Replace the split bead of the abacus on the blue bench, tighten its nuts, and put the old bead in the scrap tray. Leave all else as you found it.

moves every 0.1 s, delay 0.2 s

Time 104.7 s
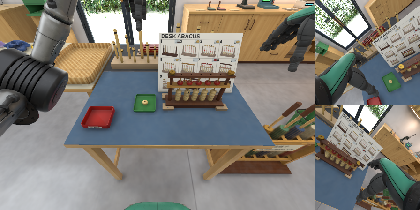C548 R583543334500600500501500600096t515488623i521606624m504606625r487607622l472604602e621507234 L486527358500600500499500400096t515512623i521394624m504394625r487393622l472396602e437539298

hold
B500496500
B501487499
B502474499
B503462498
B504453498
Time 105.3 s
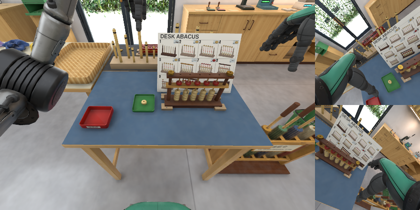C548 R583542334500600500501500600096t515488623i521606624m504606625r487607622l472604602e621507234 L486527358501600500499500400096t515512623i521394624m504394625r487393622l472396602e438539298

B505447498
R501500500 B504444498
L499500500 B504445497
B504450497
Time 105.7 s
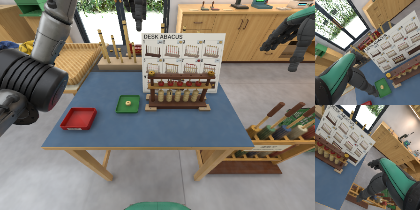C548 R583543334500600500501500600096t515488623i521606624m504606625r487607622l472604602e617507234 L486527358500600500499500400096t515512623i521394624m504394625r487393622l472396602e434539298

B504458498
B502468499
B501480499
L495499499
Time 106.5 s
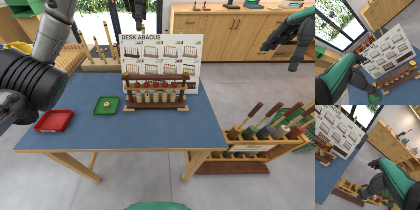C548 R583543334500600500501500600096t515488623i521606624m504606625r487607622l472604602e621507234 L486527358500600500499500400096t515512623i521394624m504394625r487393622l472396602e438539298

hold
hold
hold
hold
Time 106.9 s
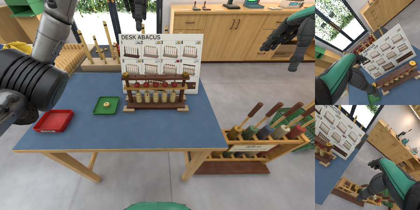C548 R583543334500600500501500600096t515488623i521606624m504606625r487607622l472604602e620507234 L486527358500600500499500400096t515512623i521394624m504394625r487393622l472396602e437539298

hold
hold
hold
Li501500500m501500500r500516501l500505502
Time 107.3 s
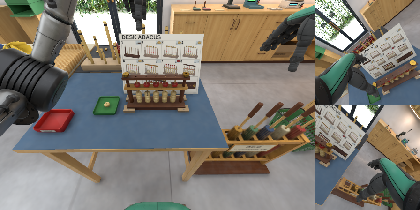C548 R583543334500600500501500600096t515488623i521606624m504606625r487607622l472604602e621507234 L486527358500600500499500400096t515512623i521394624m504394625r487393622l472396602e437539298

Li502500500r500543492l502529507
Li502500500m502500500r502561465l506557491
Lr503546448l507557463
Ll504530455
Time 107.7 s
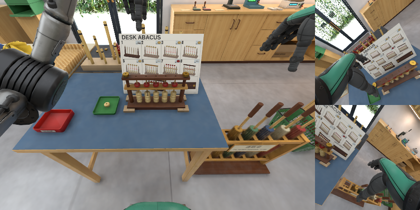C548 R583543334500600500501500600096t515488623i521606624m504606625r487607622l472604602e621507234 L486527358500600500499500400096t515512623i523395624m505394625r487428618l473417609e437539298

Lr501503482l500506469
Ll500500491
Lr500499496l501500496
hold
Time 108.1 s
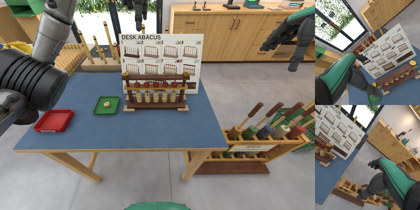C548 R583543334500600500501500600096t515488623i521606624m504606625r487607622l472604602e621507234 L486527358500600500499500400096t515512623i523394624m506394625r490461570l478461562e437539298

Ri501500500m501500500r500484501l500495502 Lr500500498
Ri502500500r500456492l502471507 Lr500500499
Ri502500500m502500500r502439465l506443491
Rr503455448l507443463
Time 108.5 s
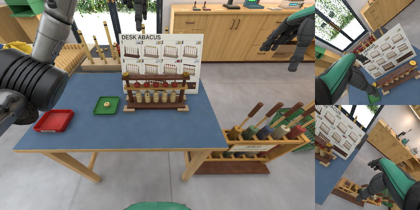C548 R583543334500600500501500600096t515488623i522605624m505606625r487595623l472600604e621507234 L486527358500600500499500400096t515512623i523394624m506394625r490460566l479461560e437539298

Rl504470455
Rl500494469
Rl500500491
Rr500500496l501500496
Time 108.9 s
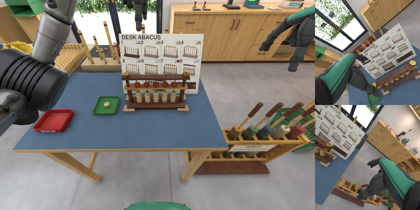C548 R583543334500600500501500600096t515488623i523606624m506606625r490540571l478538567e621507234 L486527358500600500499500400096t515512623i523394624m506394625r490460566l479461560e437539298

R501500499
R505501499500502501500r500500498
R510502498500504502500r500500499
R516504496500506503500
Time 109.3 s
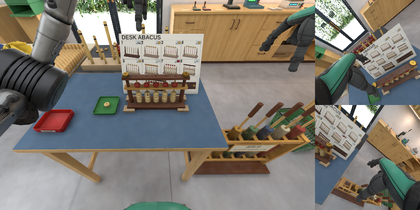C548 R583543334500600500501500600096t515488623i523606624m506606625r490540567l479539560e621507234 L486527358500600500499500400096t515512623i523394624m506394625r490460566l479461560e437539298

R520506495499508504500e507516492
R522509494499509505500e507519492
R522513494498510506500e507523493
R519518495498511508500e507530496
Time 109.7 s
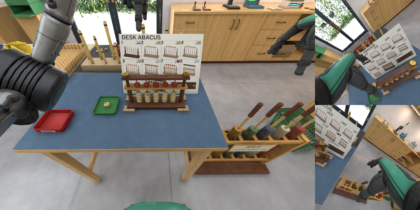C548 R590545333494600500511501599096t515488623i523606624m506606625r490540566l479539560e623513232 L486527358500600500499500400096t515512623i523394624m506394625r490460566l479461560e437539298

R515522497497511508500e507537499
R507524500497509508500e505538507
R497525503496507508500e502539512 Le500500500
R487525506495506508500e499539518
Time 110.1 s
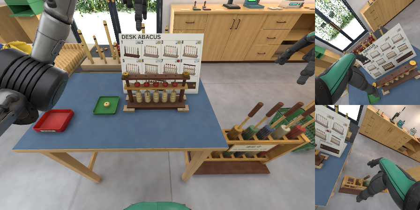C548 R596553331483599499525506597096t515488623i523606624m506606625r490540566l479539560e626525230 L486527358500600500499500400096t515512623i523394624m506394625r490460566l479461560e437539298

R476524509495504507500e495537526
R465519514496501505500e491534533
R456515516496499503500e487529539
R449507517497497500500e483521544
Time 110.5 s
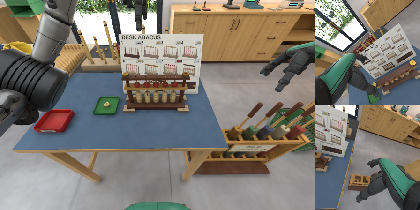C548 R589563334471596494531515594096t515488623i523606624m506606625r490540566l479539560e626541238 L486527358500600500499500400096t515512623i523394624m506394625r490460566l479461560e437539298

R445501516498496498500e480513546
R443496514500495496500e477505545
R444491512501495493500e476499543
R447487509503496491500e475492541
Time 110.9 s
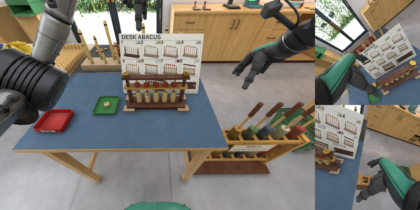C548 R568566341472595489527519594096t515488623i523606624m506606625r490540566l479539560e619551255 L486527358500600500499500400096t515512623i523394624m506394625r490460566l479461560e437539298

R451485506504496491500e475488537
R456484504505496491500e476485531
R463484502505497491500e478483526
R469486500505498491500e480484521
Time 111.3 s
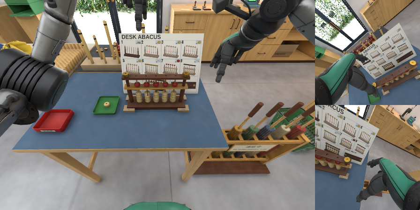C548 R547560344485599491523512597096t515488623i523606624m506606625r490540566l479539560e608548272 L486527358500600500499500400096t515512623i523394624m506394625r490460566l479461560e438539298

R476488499505499492500e484486516
R482490499504499494500e488488511
R488494499502499497500e492492507
R494497500501500499500
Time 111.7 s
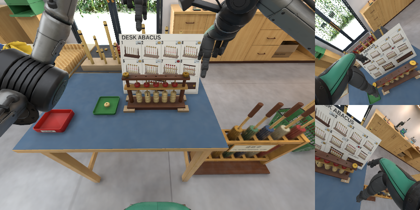C548 R535555345498600498521502598096t515488623i523606624m506606625r490540566l479539560e600541282 L486527358500600500499500400096t515512623i523394624m506394625r490460566l479461560e438539298

R499499500
hold
hold
hold
R499500503500498500500t500505501i500492501m500495500 L496505500500502500500t500495501i500508501m500505500e491502499
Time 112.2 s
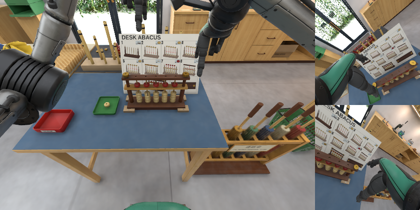C548 R533554345500600500521500598096t515488623i523606624m506606625r490540566l479539560e597539284 L486527358500600500499500400096t515512623i523394624m506394625r490460566l479461560e437539298

R497501507500496499500t500510501i500486501m500489500 L492511500500504500500t500490501i500514501m500511500e482505498
R496502510500495499500t500511501i500486500m500488500 L488517500500506500500t500489501i500514500m500512500e479511497
R495502512501495500500t500513500i501489500m500488500 L485520501500507500500t500487500i501511500m500512500
R495503513501494500500t500512500i501488500m500488500 L483523501500508500500t500488500i501512500m500512500
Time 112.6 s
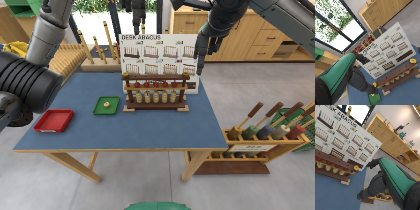C548 R532554347500600500517500598086t515495624i523594626m506598625r490540566l479539560e597539284 L484530358500600500496500400085t515505624i523406625m506402625r490460566l479461560e434540298

R495504514500494500500t500512500i500487500m500488500 L482526501499510500500t500488500i500513500m500512500
R495505514500493500500t500513500i500489500m500488500 L480529500499511500500t500487500i500511500m500512500
R495506514500493500500t500511500i500495500m500490500 L479529501500510499500t500489500i500505500m500510500
R495508512500494500500t500503500i500498500m500495500 L481529501500510499500t500497500i500502500m500505500
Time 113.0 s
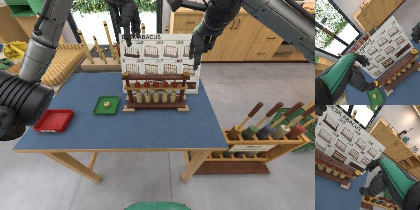C548 R530556353501600500509500600055t515511624i524578625m506583625r490540566l479539560e595540286 L477540359500600500483500402055t515489624i524422625m506417625r490460566l479461560e425548295

R496509510501494501500t500502500m500497500 L483527501500509500500t500498500m500503500
R498509508501495501500t500503500i500497500m500498500l500500499 L486525500500509500500t500497500i500503500m500502500l500500499
R499508507501495500500t501514498i499492499m500493498r500501498l500501498 L489523500500508500500t501486498i499508499m500507498r500500498l500500498
R499509505500496500500t500503500i500499500m500498500r500501500l500501500 L492522500500507500500t500497500i500501500m500502500r499500500l500499500
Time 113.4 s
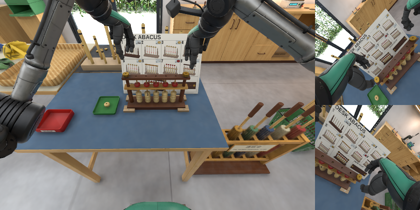C548 R528559357500600500500500600042t515518624i524575625m506575625r490540566l479539560e594542286 L469552359500600500469500405042t515482624i524425625m506425625r490460566l479461560e417557290

R498509503500496500500t500497500i500503500m500502500l500500501 L494520500499506500500t500503500i500497500m500498500r500500501l500500501
R499508501500497500500r500500501 L496517500499505500500m500496501l500500501
R500506501500497500500 L498514500500504500500
R500505500500497500500 L499511500500503500500
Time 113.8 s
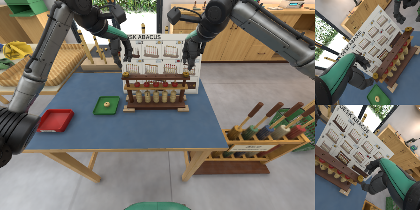C548 R528563359501600500494500600037t515521624i524573625m506573625r490541566l479539560e594543286 L466561360500600500460500408036t515479624i524427625m506427625r490460566l479461560e413563286

R500504500 L499509499500503500500
R500503500
R500501500 L500501500
L500500500
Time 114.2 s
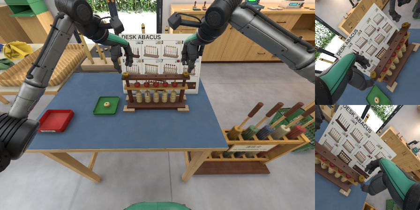C548 R528565360501600500491500600040t515520624i524574625m506574625r490540566l479539560e594545286 L465565360500600500455500410040t515480624i524426625m506426625r490460566l479461560e412566284

hold
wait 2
R500502500500514500500 L500501499500514500500
R499504501500528500500 L500503499500528500500
R498505501500535500500e480496512 L500504500500535499500
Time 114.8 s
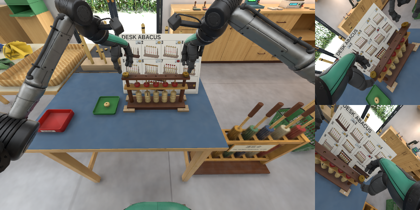C548 R528566360501600500491500600040t515520624i524574625m506574625r490540566l479539560e594545286 L465566360500600500455500410040t515480624i524426625m506426625r490460566l479461560e411566284

R498505501500536500500e477495513 L500504500500535499500
R499504501501537499500 L500503499500535500500
R500505501500537499500 L500503499500535500500
R499505500500536500500e473489512 L500503500500535499500
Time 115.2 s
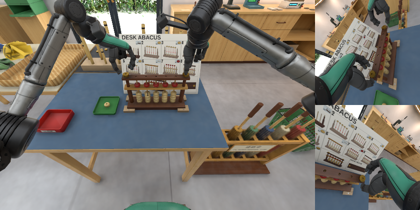C548 R527568360500600500534500594040t515520624i524574625m506574625r490540566l479539560e587544290 L465567360500600500421500439040t515480624i524426625m506426625r490460566l479461560e412564285

R499506500500536500500e474479511 L500504500500535499500
R499505500500536499500e474469509 L500504499500535500500
R499505500499535499500e472465507 L500504499500535500500
R500504500500530500500e475469505 L499504499500531500500
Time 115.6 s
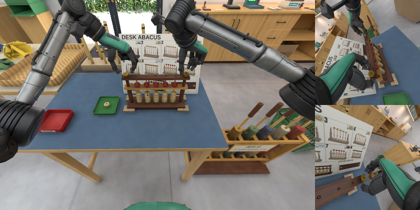C548 R527570360500600501577500564040t515520624i524574625m506574625r490540566l479539560e576540295 L465569359500600500401500485040t515480624i524426625m506426625r490460566l479461560e417559290

R501504500500523500500e481479502 L500504500500524500500
R501502500500513500500e488489501 L500502500500514501500
R500500500500505500500
hold
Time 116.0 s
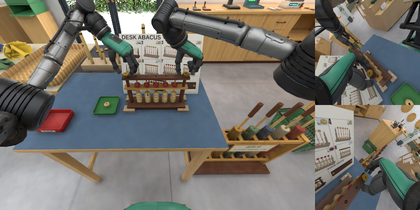C548 R527572361500600500597500526040t515520624i524574625m506574625r490540566l479539560e566528297 L465571359501600500404501529040t515480624i524426625m506426625r490460566l479461560e425551295

hold
hold
hold
R500502500 L500502500
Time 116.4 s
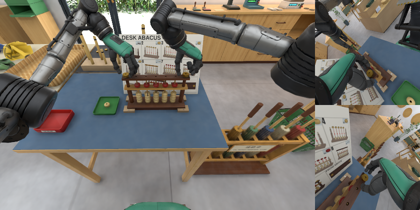C548 R527573361500600501598500521040t515520624i524574625m506574625r490540566l479539560e564527297 L465571359500600500406500533040t515480624i524426625m506426625r490460566l479461560e427549295

R500505500e500498500 L500504499
R500506500e499496500 L500505499
R500504501e499496500 L500504500
L500502500
hold
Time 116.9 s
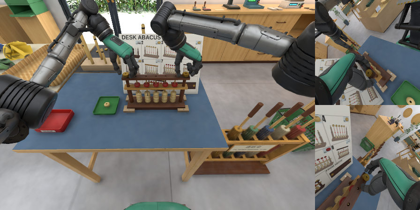C548 R527574361500600500598499521040t515520624i524574625m506574625r490540566l479539560e564526297 L465573359500600500406500533040t515480624i524426625m506426625r490460566l479461560e426550295

hold
hold
R500500500t500505500i500496500m500496500 L500500500t500495500i500504500m500504500
R500498500 L500498500500499500500
R500497500500499500500i500496500m500496500 L500497500i500504500m500504500
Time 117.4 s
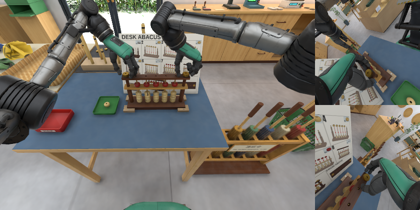C548 R527574361500600501598500522040t515520624i524574625m506574625r490540566l479539560e564525297 L465573359500600500406500533039t515480624i524426625m506426625r490460566l479461560e426551295

R500497500500498500500t500504500i500496500m500496500 Lt500496500i500504500m500504500
Ri500496500m500496500 L500498500500499500500i500504500m500504500
Rt500503500i500496500m500496500 Lt500497500i500504500m500504500
R500500499500499500500t500503500i500496500m500496500 L500499500500498500500t499497500i500504500m500504500
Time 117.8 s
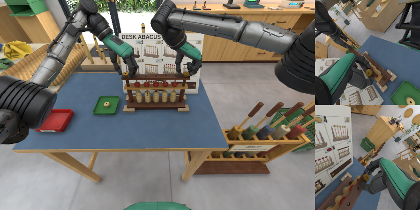C548 R527573361500600500597500523030t515525624i524569625m506569625r490540566l479539560e565525297 L465572359500600500405500532029t515475624i524431625m506431625r490460566l479461560e426550295

Rt500503500i500496500m500496500 Lt499497500i500504500m500504500
R500500499500493500500t500503500i500501500m500501500 L500500500500493500500t500496500i500504500m500504500
R500500499500482500500t500504500i500501500 L500500500501483500500t500501500i500505500m501500500
R500499500500469500500 L499500500501470500500t500496499i500501499m500501499r500500499
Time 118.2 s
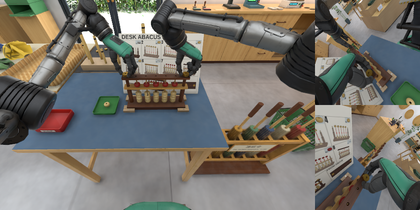C548 R527573361500600500597500524022t515528624i524565625m506566625r490540566l479539560e565525297 L465572359500600500405500530021t515472624i524436625m506436625r490460566l479461560e426551295

R500499500500457500500t500501500i500498500m500498500 L500500499500457500500t501489497i499504498m500504498r500500497l500500498
R501499499500449500500t500507498i499495499m500495499r500500498l500500498 L500500500500449500500t502483495i498506498m499508497l501500497
R501500498500446500500t500514496i499492498m500492498r500500497l501500497 L500500500500446500500t502484495i498508498m500509497r500500497
R500499499500446501500t500516495i499492498m500492497r500500497 L501500499500446500500r500500497l501499497
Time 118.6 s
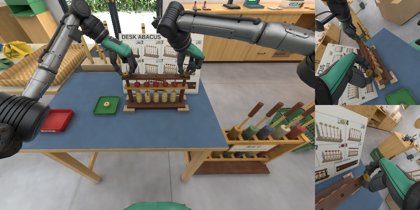C548 R527573361500600500579500561021t516530625i524566626m506567625r490540566l479539560e576524294 L465572359499600500400499490019t515471624i524437625m506436625r490460565l479461559e418560290

R500499499500446501500t500516495i499491498m500492497r500500497l501501497 L501500499500447500500i499509497m500508497r500500497
R500499500500446501500r500500497 L501500500500447500500r500500497l500500498
R500499500500445500500r500500497l500500498 L501500500500446501500i499508498r500500497l500500498
R500499500500445500500r500500497l500500498 L501500500500446501500
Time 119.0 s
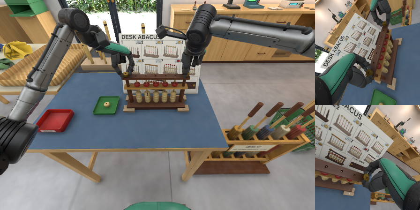C548 R527574361501600499514501599018t516532624i524564625m506565625r490540563l479539556e593527286 L465572359500600500436500423018t515470624i524437625m506437625r490460561l479460555e410568282

R500499500500446501500 L500500500500446500500r500499498l500499498
R499499500500446501500r500501497l500501498 L500500500500446500500
R499499500501446501500 L501500500500446501500
R500498501501446501500 L503495501500446499500t503484496r499499499l500499499
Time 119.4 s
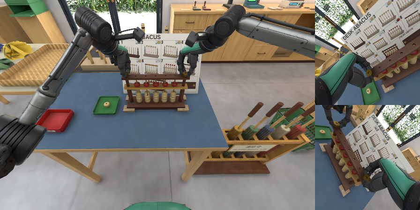C548 R527574360502600499441502580018t515531624i524563625m506565625r491540559l479540554e600532282 L465572359501600500508500400018t514470624i524438625m506437625r491460558l479460553e415569284

R500498501500445500500r499501499l500501499 L502497500499446499500
R498499500500445500500 L495500499499445501500t505486496m499512496l500499499
R498499499500453500500 L492500498499450501500t503489497m499515494r500499499
R499499499500464500500m500495498r500501499l500500499 L493498499500461500500
